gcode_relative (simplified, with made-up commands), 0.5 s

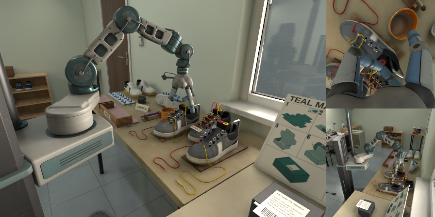R 565 -140 139, -1 0 -100, 88 -47 -1, 0, tips 0 -7 128, 97 0 156, 0 8 128, -97 0 156. Base. Camera -229 -583 456, 77 54 -35, 58 -82 0

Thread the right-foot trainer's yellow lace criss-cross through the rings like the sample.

G91 G1 X4.8 Y0.9 Z-13.5 A0.0 B0.0 C0.0 S0.6
M100 (thumb) 0.0 -4.0 4.1
M100 (index) -1.1 0.0 1.1
M100 (middle) 0.0 6.9 7.0
